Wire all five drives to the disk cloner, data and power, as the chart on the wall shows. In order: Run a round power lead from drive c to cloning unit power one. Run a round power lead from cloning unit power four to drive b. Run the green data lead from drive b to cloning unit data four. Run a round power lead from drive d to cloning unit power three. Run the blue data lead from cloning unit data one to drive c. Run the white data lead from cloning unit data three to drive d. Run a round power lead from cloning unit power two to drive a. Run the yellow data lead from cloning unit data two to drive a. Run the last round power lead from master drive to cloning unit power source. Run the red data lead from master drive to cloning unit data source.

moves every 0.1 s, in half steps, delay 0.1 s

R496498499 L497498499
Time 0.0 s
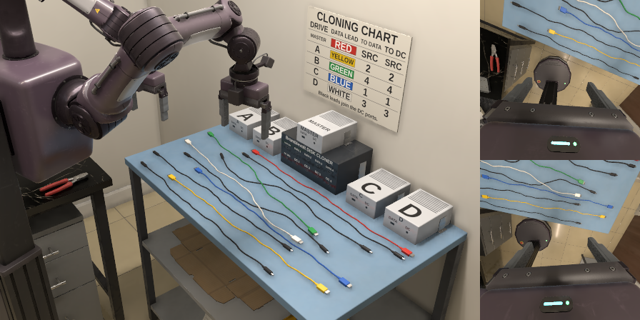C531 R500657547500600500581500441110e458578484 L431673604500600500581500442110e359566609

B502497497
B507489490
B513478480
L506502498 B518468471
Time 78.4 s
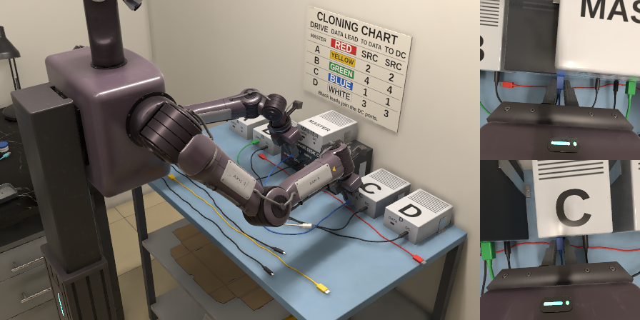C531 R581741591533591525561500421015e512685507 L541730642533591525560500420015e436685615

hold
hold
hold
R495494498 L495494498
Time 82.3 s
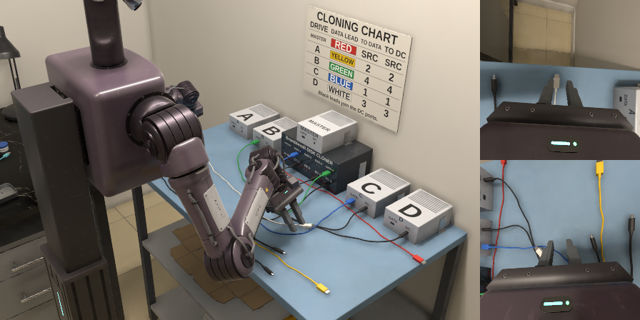C531 R537736551543588480429520432025e491697475 L446736697490589545581481555025e383698614

R501500504500494500500 L499498498
R506500511497486499500
R511498519497476497500
R515498531496466495500
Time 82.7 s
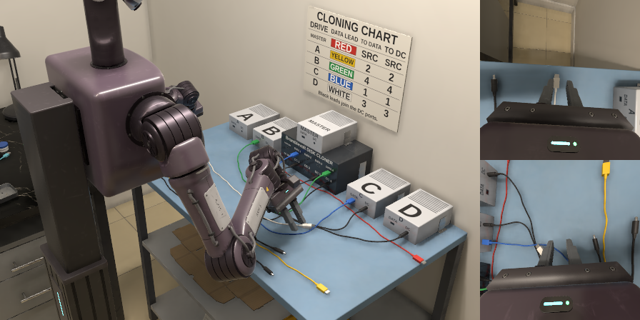C531 R538736553545587482435519427025e492697475 L446736697490589545581481555025e383698614

R520500538494456494500
R521500541492450494500
R518498540492454494500
R516498535494460496500 L499498498
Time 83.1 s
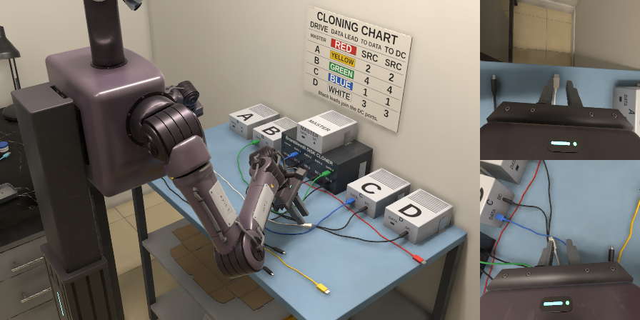C531 R543736562553585494463517408025e497695476 L446736697490589545581481555025e383698614

R512498523497472497500
R507500514497482499500
hold
hold
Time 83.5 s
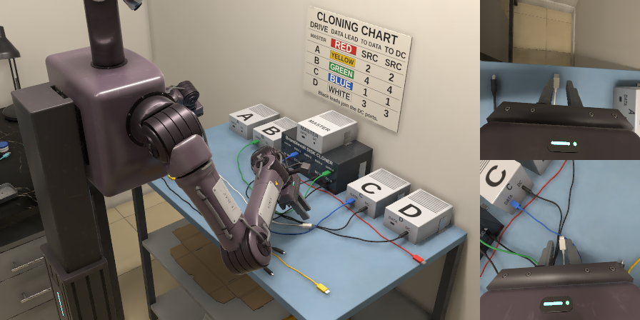C531 R545736567555583502482514403025e500693478 L446736697490589545581481555025e383698614

hold
R499508498498500505500 L499508498498500505500
R501520497493500511500 L499522498493500511500
R503532497488500515500 L499534498488500515500
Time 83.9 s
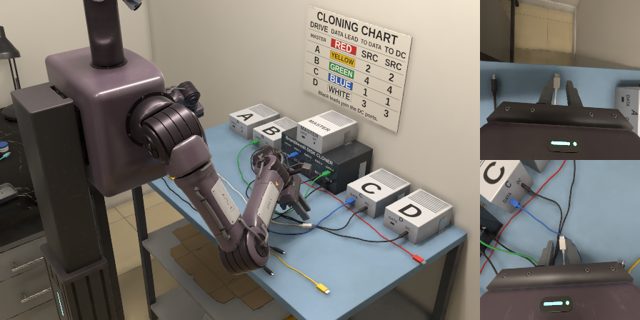C531 R545737567553585501482512402025e499694478 L446737697488589544582484555025e383698614

R502536495486500515500 L499538498487500517500
R501530496490500514500 L499532496488500515500
R499522496493500511500 L499522496493500511500
R497514497 L499514496496500506500
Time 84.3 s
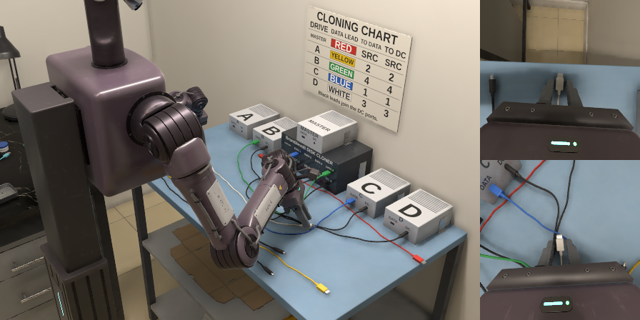C531 R546744567543590493481502402025e494698485 L446745697478591536583498556025e388696618

R499508498499500503500 L499508496
hold
R499500498 L499500498
hold
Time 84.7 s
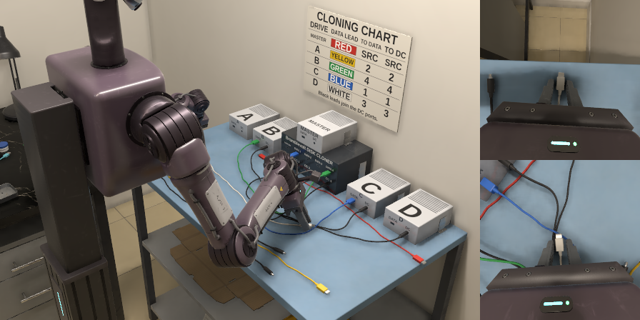C531 R546746567541591492481500402025e493699487 L446747696476591535583500556025e390696619

R499498498500500500475 L499498498502500499475
hold
L499498498500500500500
hold
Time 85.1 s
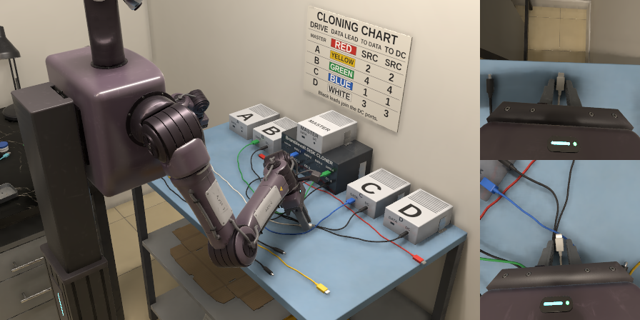C531 R546746567541591492481500402025e493699487 L446747697476590535583500556016e389696619

hold
hold
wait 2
R496490499503498497500 L501488496501502497500
R496480501504496494500 L505476490504504494500
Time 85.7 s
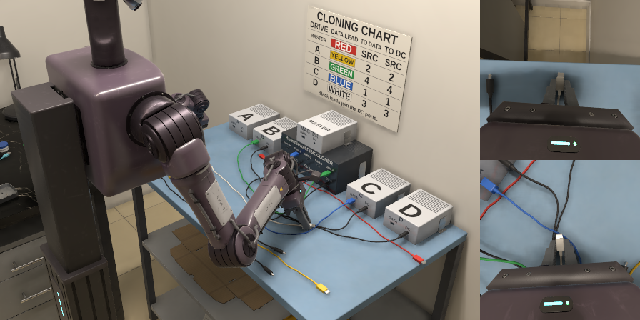C531 R546746567541591492481500402015e493699487 L446747697476590535583500556015e390696619

R504470499507492489500 L514464480509510488500
R516462497510488486500 L527454469514516485500
R537464489507478489500 L546452456516522484500
R558472479502470495500 L563456444517528488500
